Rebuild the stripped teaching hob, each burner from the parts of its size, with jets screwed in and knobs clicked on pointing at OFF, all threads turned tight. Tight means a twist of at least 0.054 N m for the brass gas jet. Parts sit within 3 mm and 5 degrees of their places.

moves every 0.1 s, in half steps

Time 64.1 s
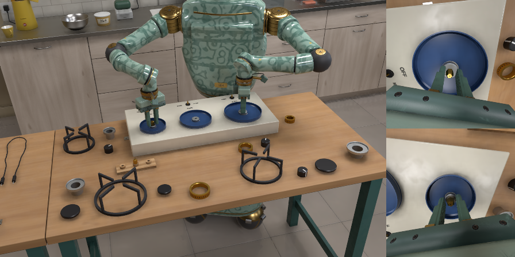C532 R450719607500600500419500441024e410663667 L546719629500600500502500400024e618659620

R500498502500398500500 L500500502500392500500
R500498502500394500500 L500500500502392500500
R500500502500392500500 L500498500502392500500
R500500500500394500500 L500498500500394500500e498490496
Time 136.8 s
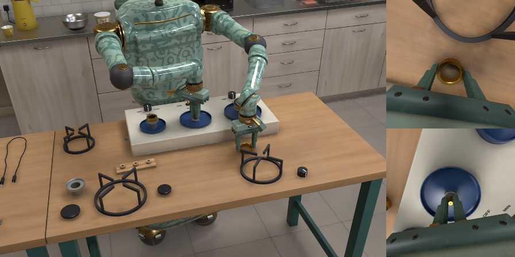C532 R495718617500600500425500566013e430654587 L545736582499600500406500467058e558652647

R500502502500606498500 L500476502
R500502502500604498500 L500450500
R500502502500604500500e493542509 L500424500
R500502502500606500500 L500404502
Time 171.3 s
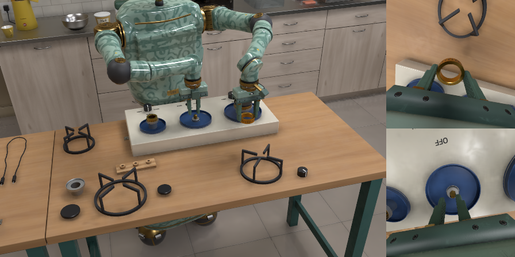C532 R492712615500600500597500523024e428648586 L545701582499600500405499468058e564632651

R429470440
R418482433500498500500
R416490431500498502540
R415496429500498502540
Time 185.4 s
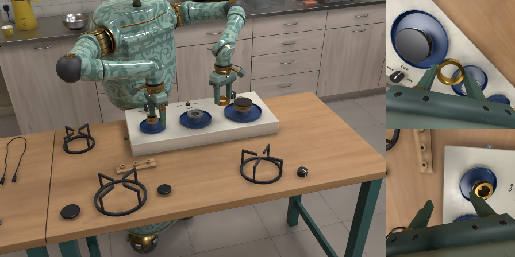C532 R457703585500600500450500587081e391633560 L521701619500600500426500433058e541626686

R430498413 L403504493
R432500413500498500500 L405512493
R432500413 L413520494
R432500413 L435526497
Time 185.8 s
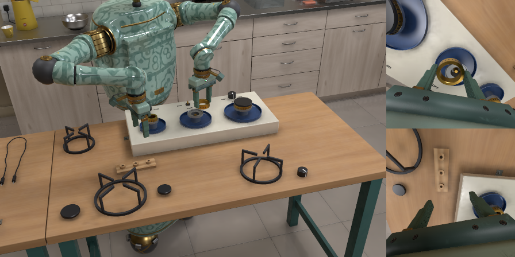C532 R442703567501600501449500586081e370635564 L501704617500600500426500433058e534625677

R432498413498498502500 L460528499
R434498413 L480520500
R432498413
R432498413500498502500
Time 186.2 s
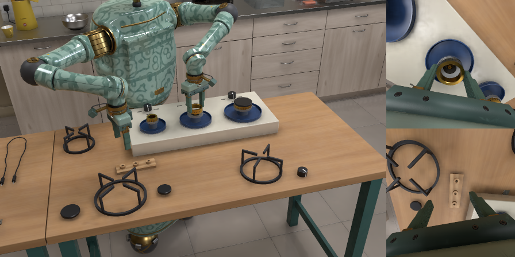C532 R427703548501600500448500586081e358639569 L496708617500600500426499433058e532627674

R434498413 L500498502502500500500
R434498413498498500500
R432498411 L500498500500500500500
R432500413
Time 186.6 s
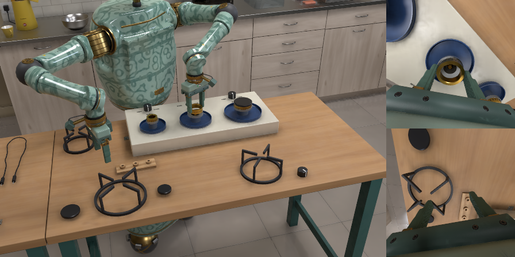C532 R412703530501600501447500585081e354640572 L496708617500600500426500433058e531627674

R432502411498498502500
R436508413
R436520413498498500500e524490483
R439540420
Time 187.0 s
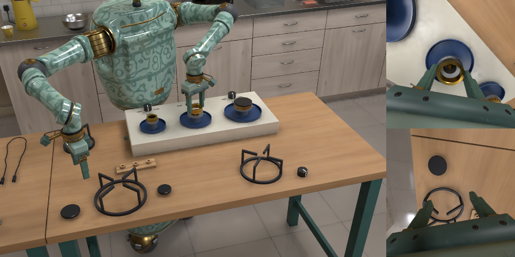C532 R398706512500600501446499584081e357640570 L496708617500600500426500433058e531627674

R446554430498498500500
R460576446
R473586461498498500500
R485580478
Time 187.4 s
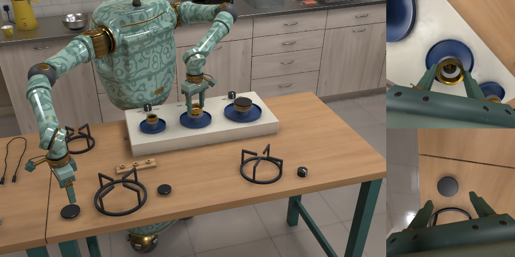C532 R388721500500600501445499583081e367643565 L496708617500600500426500433058e531627674

R495564491
R500534498
hold
R502500500
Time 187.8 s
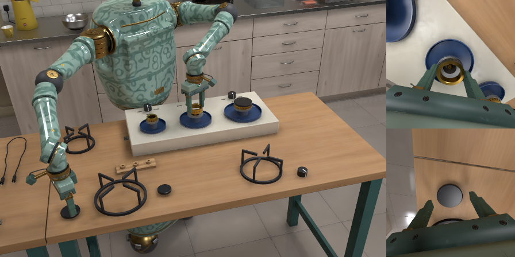C532 R387729498500600500445500583081e372647564 L496708617499600500426500433058e531627674

hold
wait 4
R500498502
hold
hold
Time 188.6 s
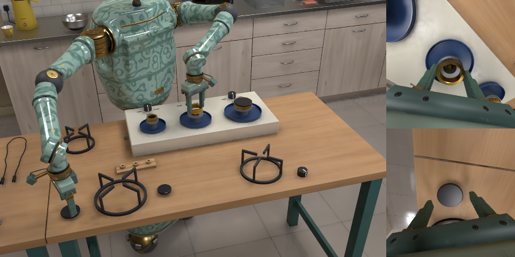C532 R388729498500600500445500583081e372647564 L496708617499600500426500433058e531627674

R500518500 L498508504
R500536498500498500500 L497518506
R500536498 L496520504
R500524500 L498514502
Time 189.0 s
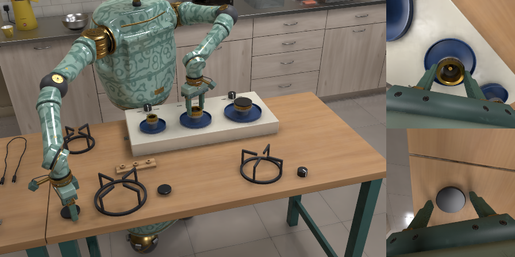C532 R388736498500600500444500583081e375651563 L495712617499600500426500433058e531628674

R500510502 L500508502
R500502502500500500500
L500500502500500498500
hold
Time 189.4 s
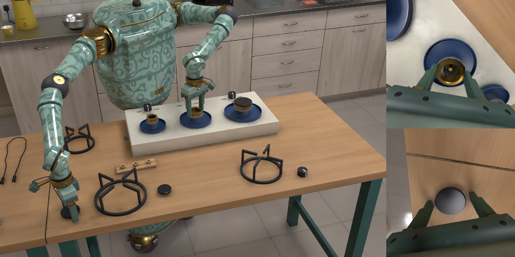C532 R388737498500600500444500583081e376652563 L495712618500600500426500433058e531629674

hold
R500498500500500500471 L500500502500500500512
hold
hold
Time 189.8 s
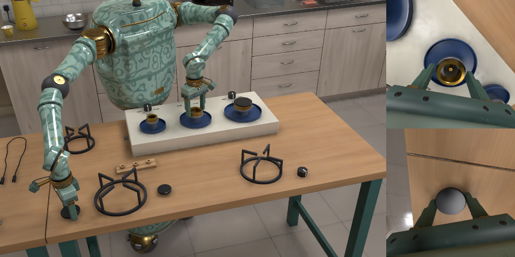C532 R388737498500600500444500583063e376652563 L495713618500600500426500433070e531629674

hold
L500496500
L500476502
R498494500 L505456506
R498474500 L527450525
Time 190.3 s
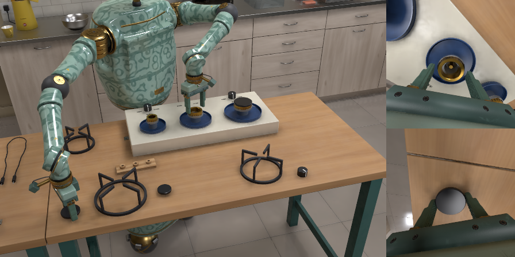C532 R388737498500600500444500583063e376652563 L496708618500600500426500433070e532626675

R500448502 L550454547
R507418509 L567464563
R512400517 L576478570
R523398530 L579490572
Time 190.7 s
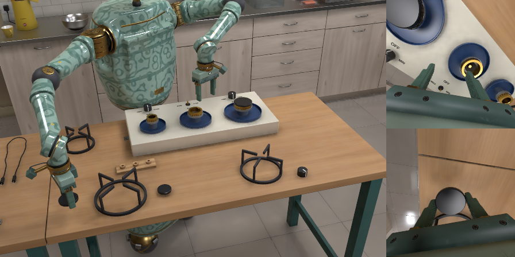C532 R389721499500600500444500583063e368643565 L509700630500600500426500433070e542620690

R537406542 L578496570
R551426559 L579500572
R562444571 L579500572
R567464579 L578500570
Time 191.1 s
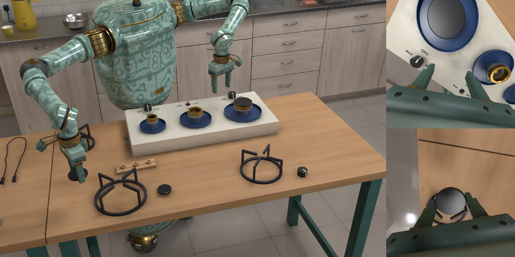C532 R399705511500600500444500583063e358639569 L526700645500600500426499433070e550621709

R572480584 L579502572
R574492588 L576504570
R574498588 L572506564
R574500586 L558512552
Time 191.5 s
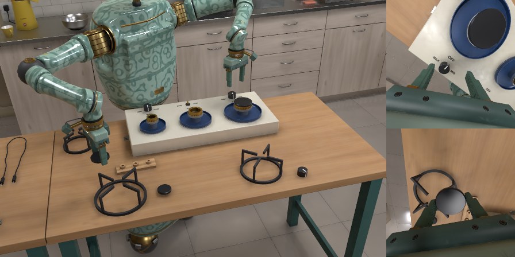C532 R415703529500600500444500583063e356639570 L542701660499600500426499433070e553624728

R572500586 L543514539
R574500586 L523510522
R574500588
R572498586500500500500
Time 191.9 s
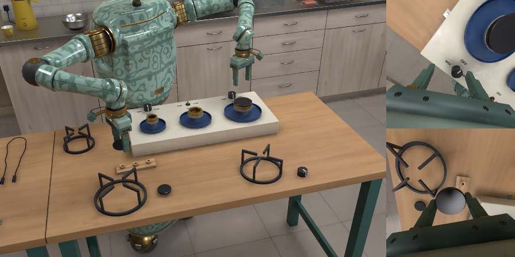C532 R431703547500600500444500583063e362638567 L548703665500600500426500433070e553627734

R572498584
R574500586e572464476 Le502500500
R574500588
R572496584
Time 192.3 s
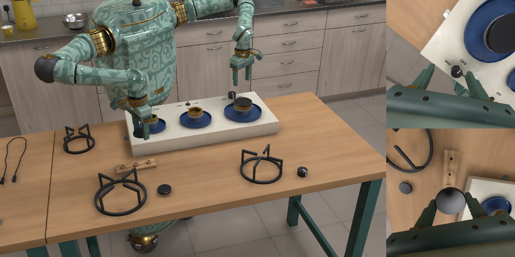C532 R447703565500600499444500583063e376633562 L548703665500600500426500433070e553627734

R572500584502500500500
R574500584
R574498586
R574498588e605492502
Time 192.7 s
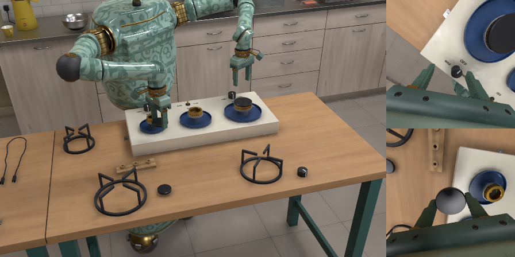C532 R463703583500600500444500583063e396632560 L548703665500600500426500433070e553627734

R572500586 Le500498500
R574500584
R574500584
R572502584 L500500502
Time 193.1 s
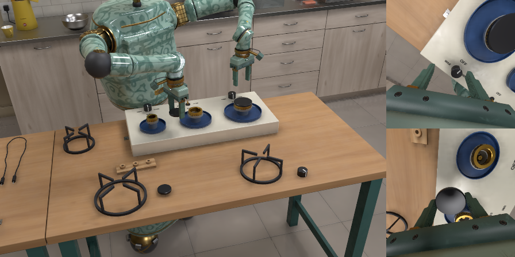C532 R479703601499600500444500583063e419631563 L548703665500600500426500433070e553626734

R570504583
R558510566
R542514548
R521510528
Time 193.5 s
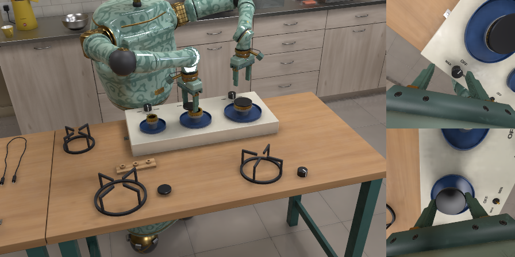C532 R491705615499600500444499583063e436634571 L548703665500600500426500433070e553627734

hold
R500500502
hold
R500500502
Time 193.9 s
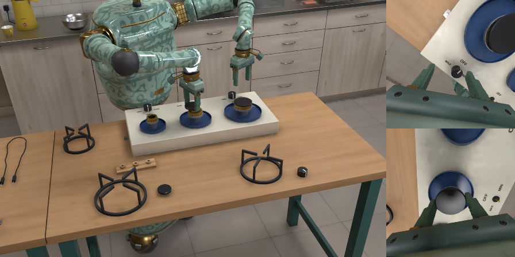C532 R492706616500600501444499583063e437634571 L548703665500600500426500433070e553627734

R509502507
R517506510498500500500
R515512506
R506518503
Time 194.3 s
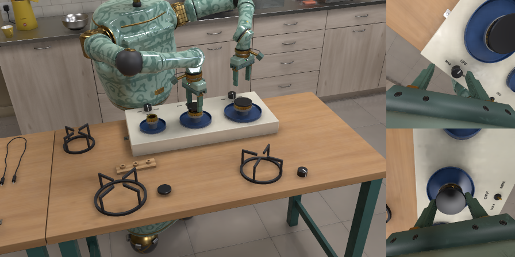C532 R495707617500600500444500583063e441635573 L548703665500600500426500433070e553627734

R500518500
R498514500
R500508500
R500502500500500500513
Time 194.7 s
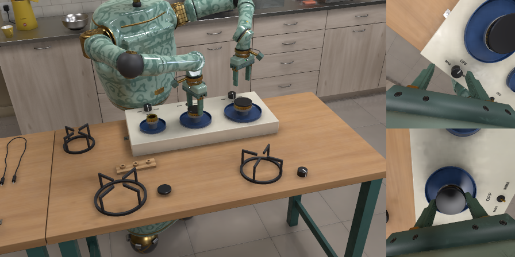C532 R495711617500600500444500583063e441637573 L548703665500600500426500433070e553627734

hold
hold
hold
R498494502
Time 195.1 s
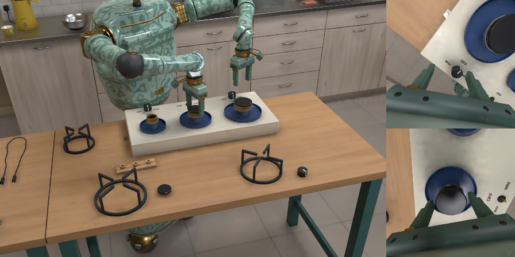C532 R495711617500600500444500583076e441637573 L548703665500600500426500433070e553627734

R498476500
R497458492
R488458461
R478466430
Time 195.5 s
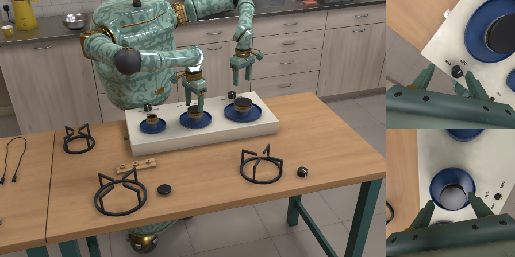C532 R494704614500600500444500583076e438633572 L548703665500600500426500433070e553627734

R472476409
R469486403500500500490
R469494401
R471498403
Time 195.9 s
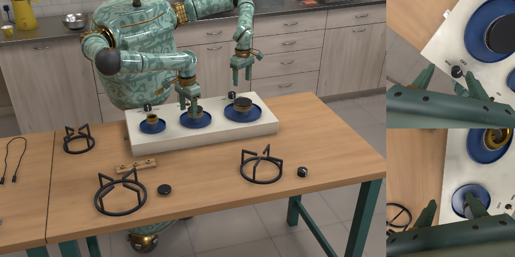C532 R488701593500600500444500583066e423630565 L548703665500600500426500433070e553627734

R471498401
R471498401
R469498403
R469498403
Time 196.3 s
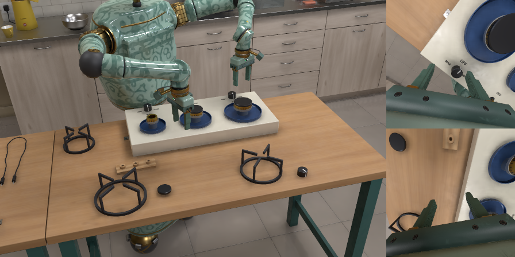C532 R481701572500600500444500583066e411630561 L548703665500600500426500433070e553627734

R469500401
R471500403
R471502403500500500500
R471506401
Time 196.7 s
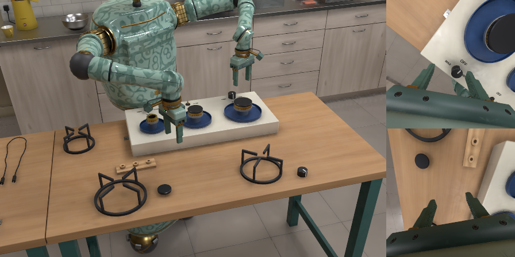C532 R474701550500600500444500583066e404631560 L548703665500600500426500433070e553627734

R471518405
R474530408
R477550418
R480568430
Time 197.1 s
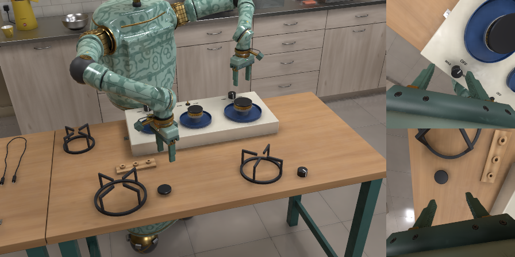C532 R468708530500600501444499583066e405635560 L548703665500600500426500433070e553627734

R486582451
R491588471
R494580485
R499562494
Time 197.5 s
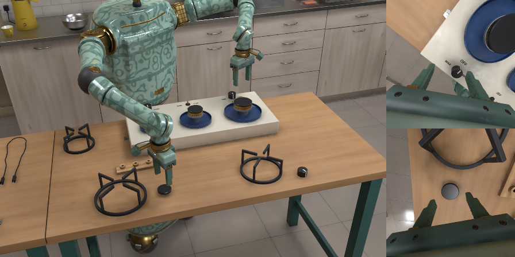C532 R465725522500600500444500583066e409646560 L548703665500600500426500433070e553627734

R502534500
hold
hold
hold
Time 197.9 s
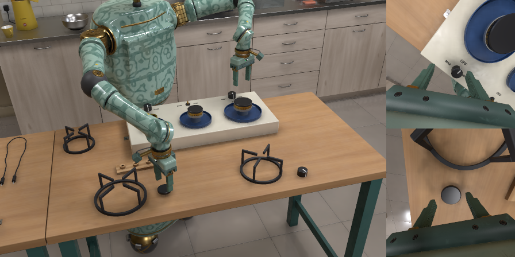C532 R466730522500600500444500583066e411648561 L548703665500600500426500433070e553627734

R498518502
R496536502
R496536502
R498524500502500500500
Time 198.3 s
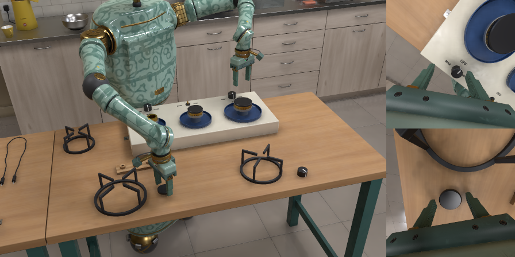C532 R465735522500600500444500583066e412652561 L548703665500600500426500433070e553627734

R500512500
hold
hold
R500500500500500500472
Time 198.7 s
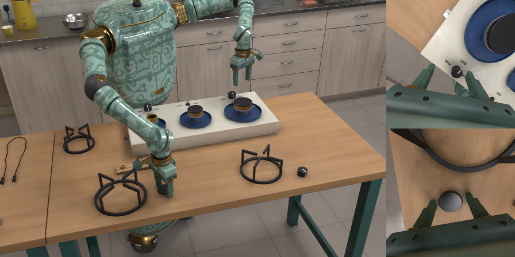C532 R465737522500600501444499583066e413653562 L548703665500600500426500433070e553627734

hold
hold
hold
R498494502
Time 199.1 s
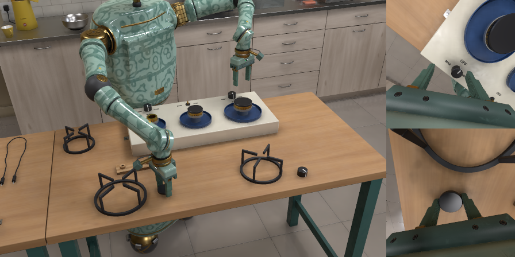C532 R465737522500600501444499583048e413653562 L548703665500600500426500433070e553627734

R498474502
R500450500
R500424500
R498404500
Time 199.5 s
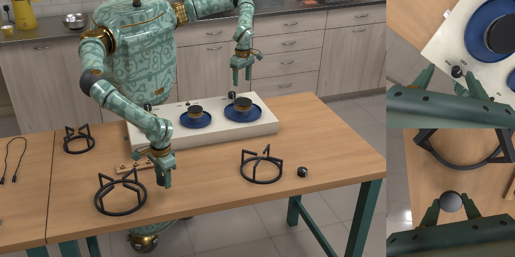C532 R465725522500600500444500583048e410647561 L548703665500600500426500433070e553627734

R498396500500500500500
R498398500
R500412500
R500432500
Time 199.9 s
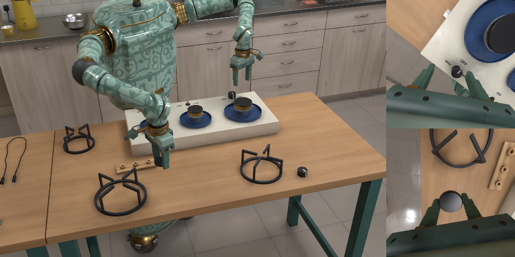C532 R465705522500600501444500583048e406636560 L548703665500600500426500433070e553627734

R498462502
R498488502
hold
hold
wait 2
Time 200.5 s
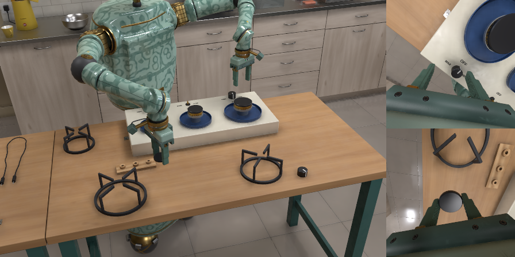C532 R465702522500600501444499583048e405634560 L548703665500600500426500433070e553627734

B500501498
B500503493
B500507485
B500511476
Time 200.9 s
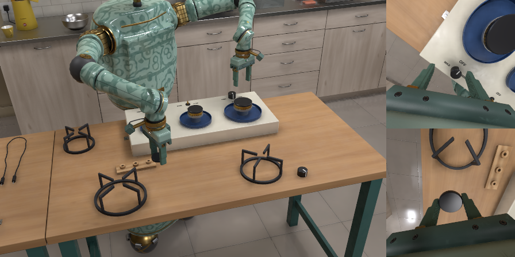C532 R462702522500600501446499584048e403634562 L548703663500600500425500434070e555627732

B500515468
B501518460
B501522453
B501525447
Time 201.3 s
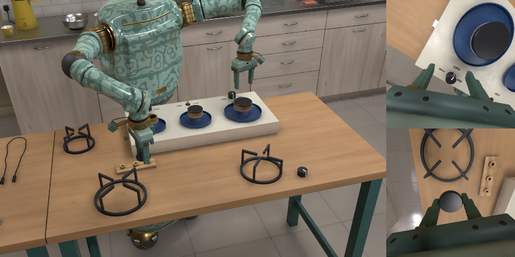C532 R448702524500600501456499590048e394634570 L549703655500600500418500443070e564627722

B501527441
B502530435
B502532430
B502534426
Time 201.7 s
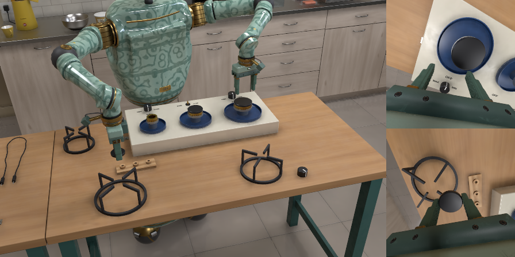C532 R424702532500600501474499597048e380634588 L549703640500600500408500460070e576627704

B502536423
B502537419
B502537419
B503538416
